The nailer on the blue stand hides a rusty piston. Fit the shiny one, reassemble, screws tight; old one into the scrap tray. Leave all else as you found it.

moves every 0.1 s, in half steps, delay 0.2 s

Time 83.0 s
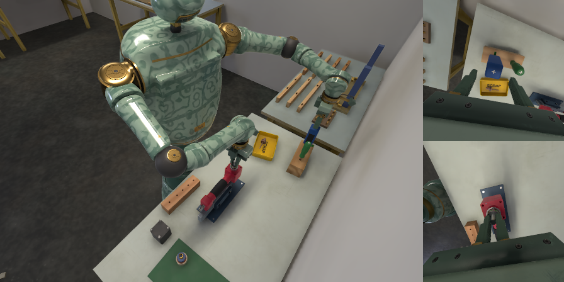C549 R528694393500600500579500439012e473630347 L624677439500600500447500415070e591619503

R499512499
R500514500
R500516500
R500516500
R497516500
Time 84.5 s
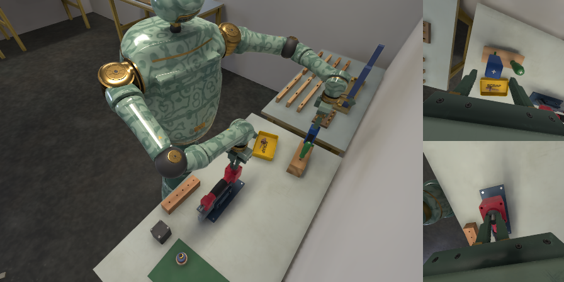C549 R528697393500600500579500439012e472631348 L624677439500600500447500415070e591619503

L499546499
L499556499500502500500
L497562500
L497562500
L500554500
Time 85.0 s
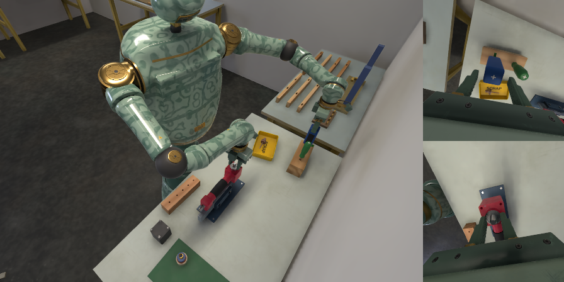C549 R528697393500600500579500439030e472631348 L624688439500600500446500416064e590624502

L500544500
L500530500
L500520500
L499510501
hold
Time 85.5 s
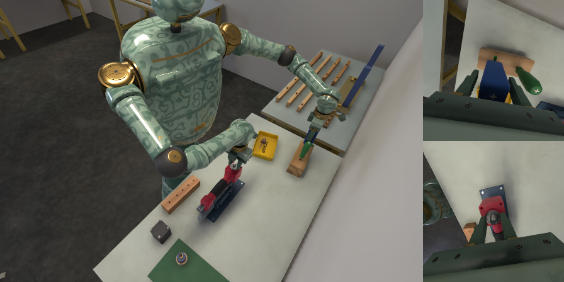C549 R528697393500600500579500439030e472631348 L624699439500600500446500416064e589629500

hold
hold
L500500500500500500460
L500500500500500500460
L500498500500500500460
L499498499500500500490
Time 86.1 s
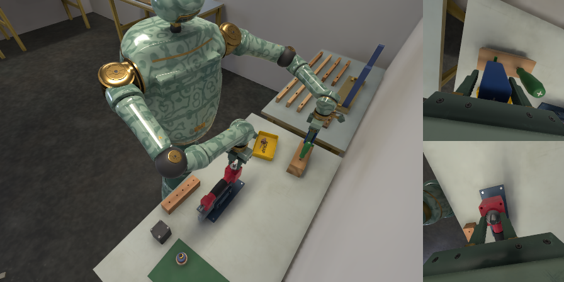C549 R528697393500600500579500439030e472631348 L624701439500600500446500416042e589629500

L499498499500500500490
L500498500500500500490
L499498501
hold
hold
hold
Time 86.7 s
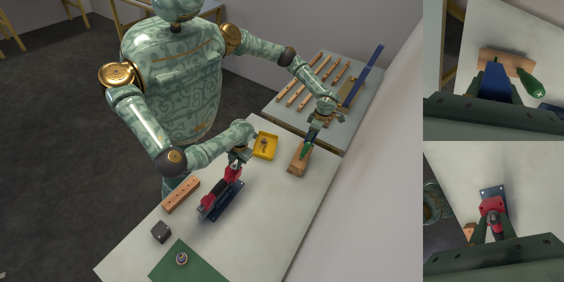C549 R528697393500600500579500439030e472631348 L624701439500600500446500416042e589629500

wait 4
L497496500
hold
hold
hold
R497482500 L499480501
R497462500500500500538 L499460501
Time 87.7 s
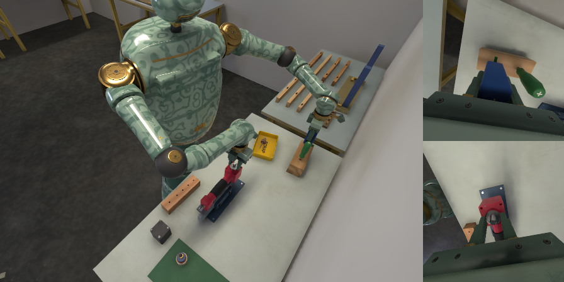C549 R528697393499600500579500439030e472631348 L624700439500600500446500416042e589629500

R494436492 L499432501
R486426480 L497412500
R467444452 L493396499
R450478426 L489394498
R444500413 L468400493500496500500
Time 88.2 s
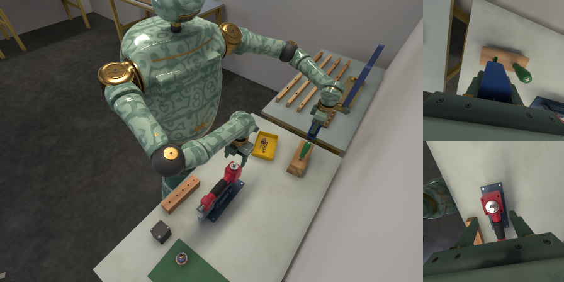C549 R525684388500600500579500439068e469622342 L624683439500600500446500416042e591621503

R441512410e414500458 L448408489500494500500
R442516411 L431420484500492500500
R441516413 L421428483500492500500
R442514411 L415434481499492501500
R441514410 L414436480499492501500
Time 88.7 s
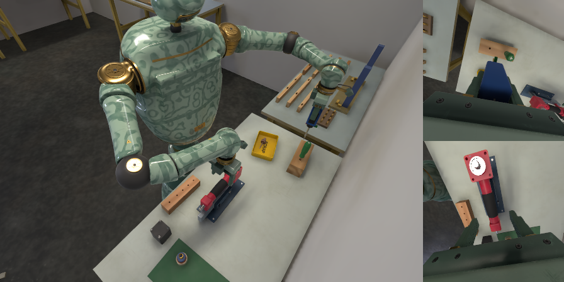C549 R511686365500600500579500439068e447621331 L611661436501600500451500413042e592614505

R442516411 L418438481499492501500
R442516411 L424444483501494501500
R442516411 L441456488501496501500
R442516411 L460470491500496500500
R444516413499500499500 L480484496
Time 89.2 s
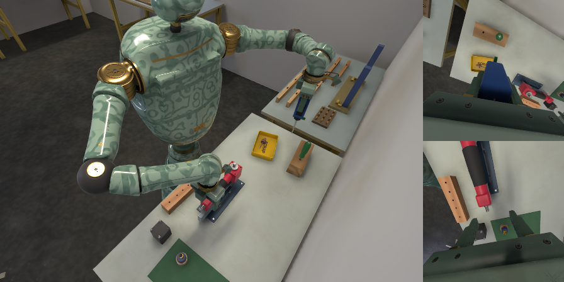C549 R496690341499600500579501439068e427618328 L591647432500600500456500410042e593610502

R444520413
R444530415
R447544421
R455562433
R464576444
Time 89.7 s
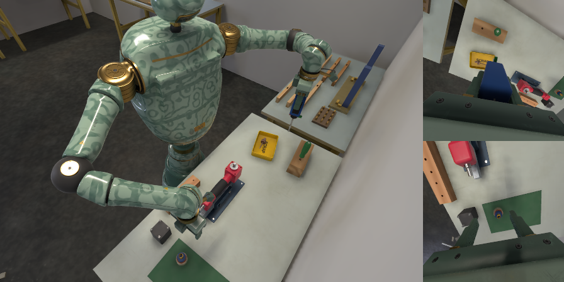C549 R481699317500600500579500439068e414618329 L589645431500600500457500410042e593610501

R475584462
R483586477
R492568491
R497546497
R500522500
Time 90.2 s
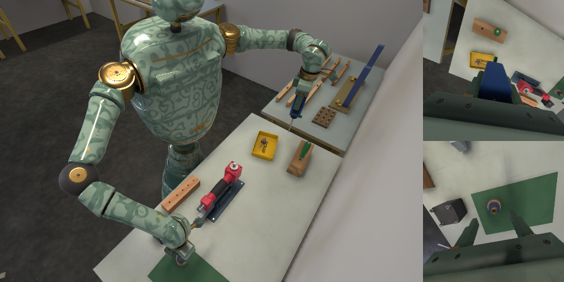C549 R476718309500600500579500439068e416627331 L589645431500600500457500410042e593610501

hold
hold
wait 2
R501512501501500499497
R501528501501500499497
R501546501
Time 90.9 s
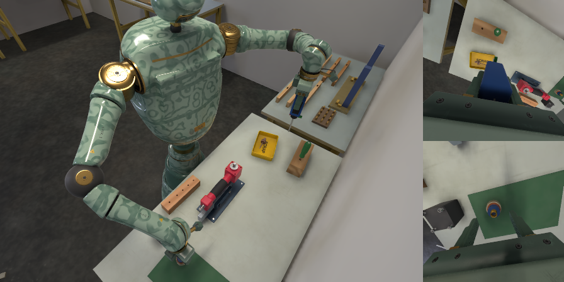C549 R476721309500600500579500439068e418629332 L589645431500600500457500410042e593610501

R500552500
R500550500
R500542500
R499530501
R499520501
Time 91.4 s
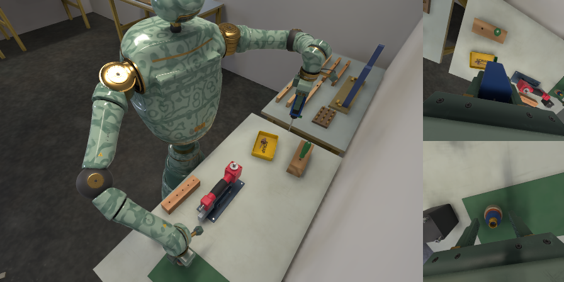C549 R477733309500600500579500439065e423637334 L589645431500600500457500410042e593610501

hold
R500502500
hold
R499500501500500500474
hold
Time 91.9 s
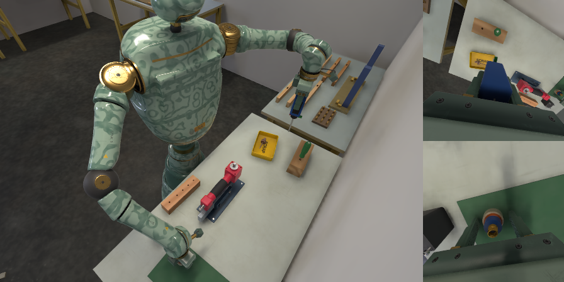C549 R477737309500600500579500439065e424638335 L589645431500600500457500410042e593610501

hold
hold
hold
R500498500500500500495
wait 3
R499480501
R499458501
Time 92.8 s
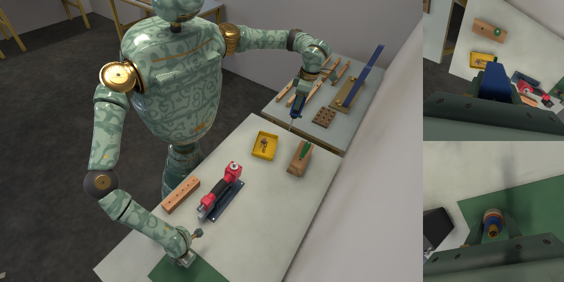C549 R477737309500600500579500439042e424638335 L589645431500600500457500410042e593610501

R502432504
R505418510
R509410516
R516410525
R522414536
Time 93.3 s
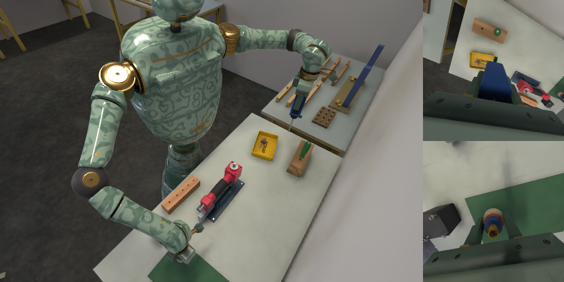C549 R477722311500600500579500439042e417629331 L589645431500600500457500410042e593610501

R527418542
R533428553
R538438560
R544448568
R545456572
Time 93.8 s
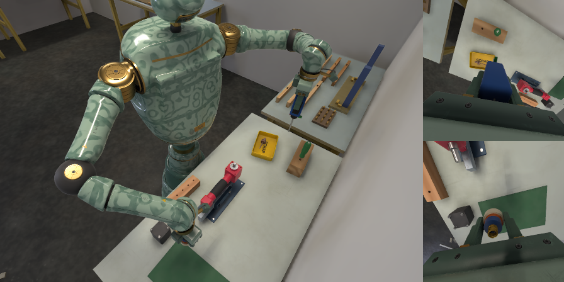C549 R484701321500600500579500439042e416620329 L589645431500600500457500410042e593610501

R547466577
R548474578
R550478579
R549480581
R549482581500500500500
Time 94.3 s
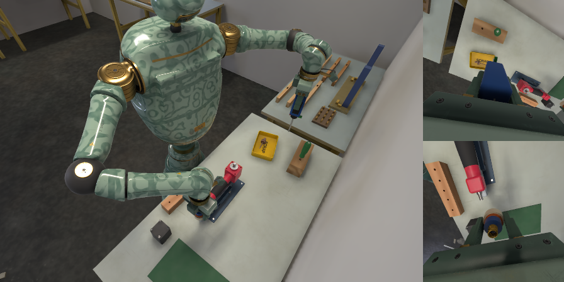C549 R497691343500600500579500439042e428619328 L589645431501600500457500410042e593610501

R549482581
R548480578
R550480579
R549480581e574510523
R549480581
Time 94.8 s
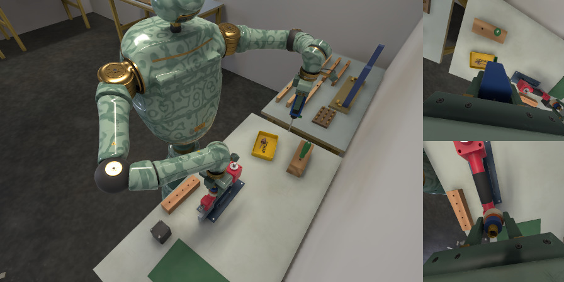C549 R510687363500600500579500439042e446620331 L589645431501600500457500410042e593610501

R547482579
R548480578
R548482578
R546484575500500500500
R533498559
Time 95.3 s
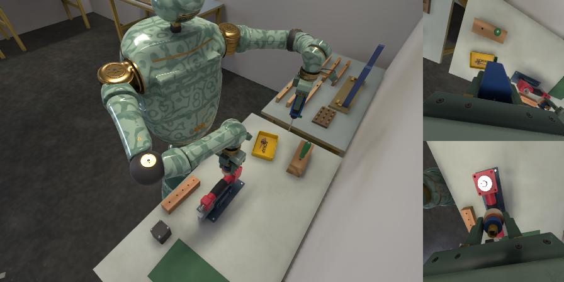C549 R521682382500600500579500439042e465621339 L589645431501600500457500410042e593610501

R522512538
R510524519
R502526507
R499528501
R500526500
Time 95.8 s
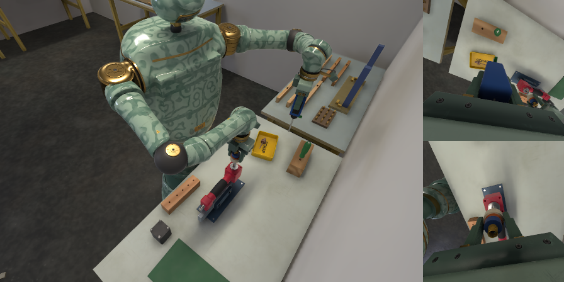C549 R528685393500600500579500439042e474623346 L589645431500600500457500410042e593610501

R500524500e496522504
R499520499
R497512500
hold
hold
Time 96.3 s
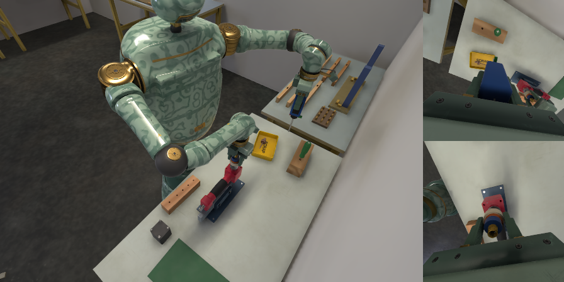C549 R528691393500600500579500439042e473628347 L589645431500600500457500410042e593610501

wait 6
R500500497
R500504497
R499508499
R497510500
R499510501
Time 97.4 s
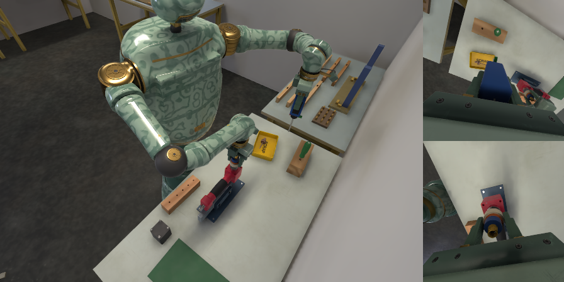C549 R528692393500600500579500439042e473628347 L589645431500600500457500410042e593610501

R499510501
R499510501
R500510500
R500512500
R497512500
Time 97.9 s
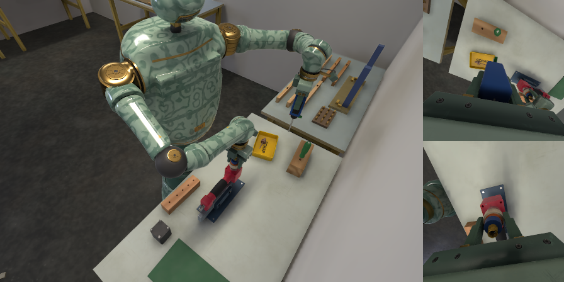C549 R528695393500600500579500439042e472630347 L589645431500600500457500410042e593610501

R497510500
R499510499
R500510500
R499512501
R499510501
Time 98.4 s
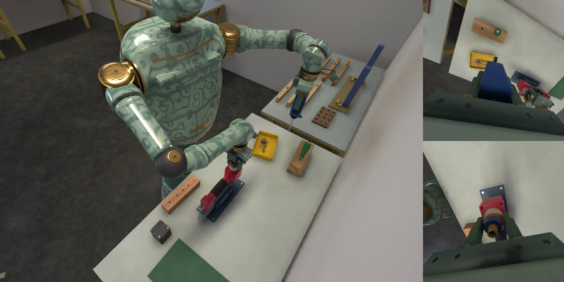C549 R528698393500600500579500439042e472631348 L589645431500600500457500410042e593610501

R499510501
R500510500
R499508499
R500498500
hold
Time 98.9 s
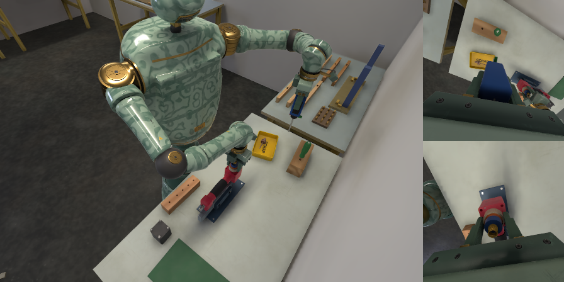C549 R528700393500600500579500439042e472633348 L589645431501600500457500410042e593610501

hold
R497500500
hold
hold
hold
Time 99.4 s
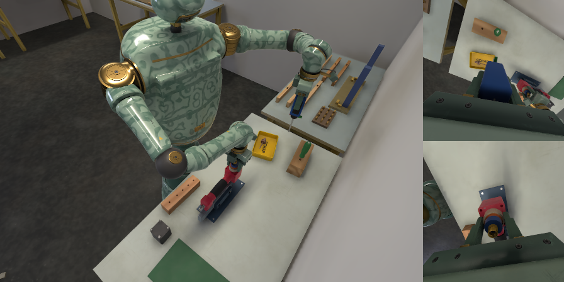C549 R528700393500600500579500439042e472633348 L589645431500600500457500410042e593610501

R499500499500500500526
hold
hold
hold
hold
hold
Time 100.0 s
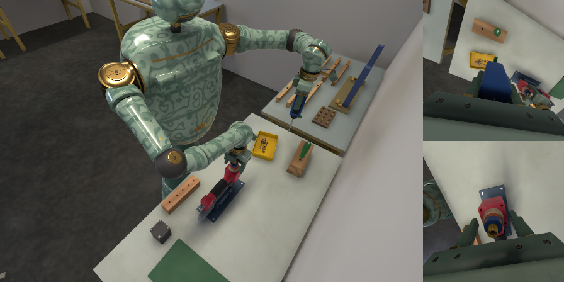C549 R528700393500600500579500439068e472633348 L589645431500600500457500410042e593610501

R499480501
R499458501
R500430500
R499412499500500500517
R488400492
R472406480
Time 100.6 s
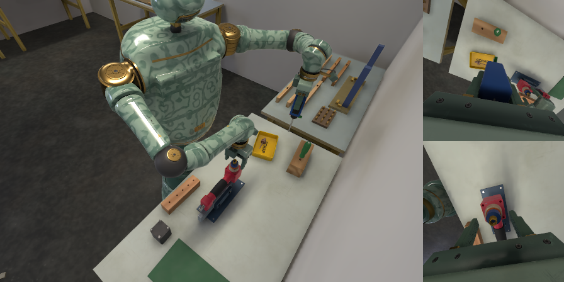C549 R528687392500600500579500439068e473625345 L589645431500600500457500410042e593610501

R447440461e451468459
R427482443
R417516434
R414534434
R417542437
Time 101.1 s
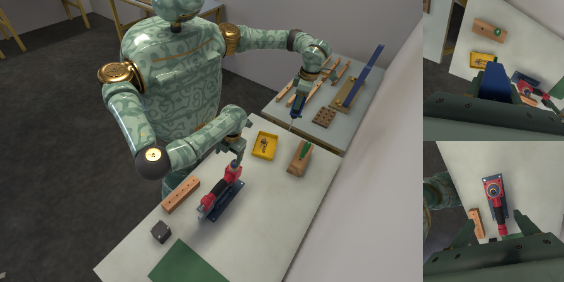C549 R514676382501600500579499439085e458617335 L589645431500600500457500410042e593610501

R418542438
R417540437
R417540437
R418540435
R420542437
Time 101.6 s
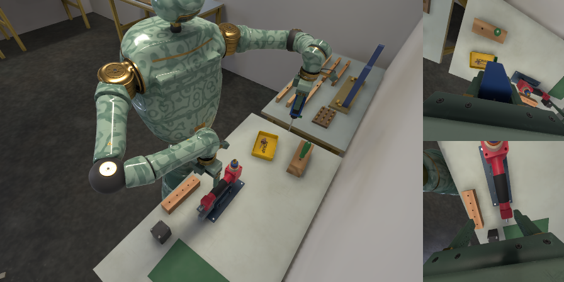C549 R493687365500600500579500439085e431620328 L589645431500600500457500410042e593610501

R418540438
R418540438
R417540437
R417540437
R418540438
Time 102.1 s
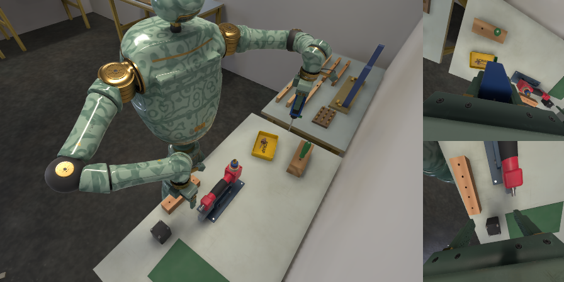C549 R471699347500600500579500439085e406619331 L589645431500600500457500410042e593610501

R423544439
R436556449
R451566462
R472558478
R487544491
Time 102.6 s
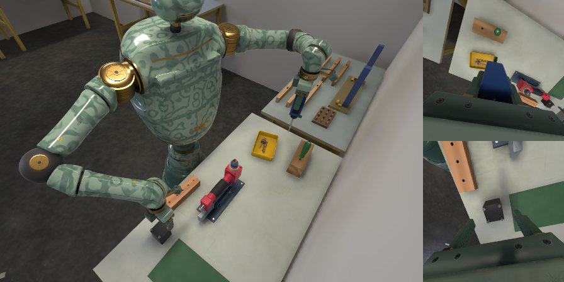C549 R455711334500600500579500439085e393619336 L589645431500600500457500410042e593610501

R497522497
R499508501
hold
hold
R500514500499502501495
R499534501
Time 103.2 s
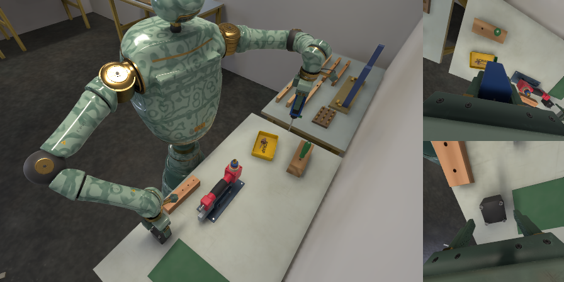C549 R454717333500600500579500439085e394621336 L589645431500600500457500410042e593610501

R500552503
R499562501499500499500
R499560501
R499554501
R500538500
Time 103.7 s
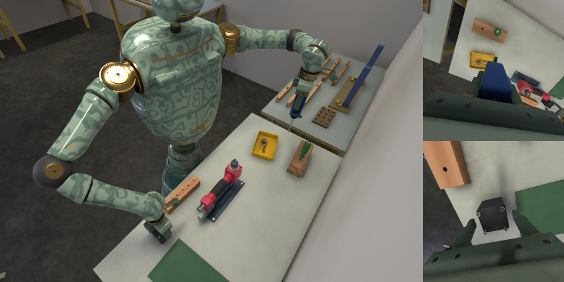C549 R454730333500600500579500438080e398628336 L589645431500600500457500410042e593610501

R500524500
R499510501
R500504500
R500500500
hold
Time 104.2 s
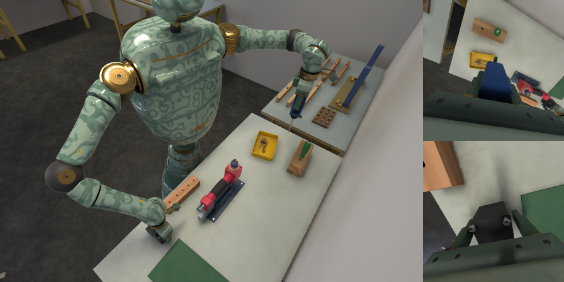C549 R454736333500600499578500438080e401632336 L589645431500600500457500410042e593610501

R499498501500500500460
R499498499500500500460
R499498499500500500460
R500500500500500500460
R500500500500500500490
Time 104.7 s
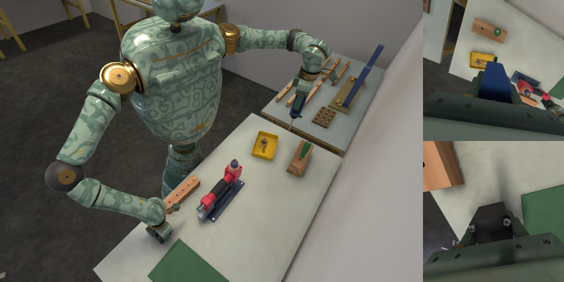C549 R454736333500600499579500438058e401632336 L589645431500600500457500410042e593610501

R500500500500500500490
R500500500500500500490
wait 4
R501482501
R501460501
R504432504
R508412509
R518398516
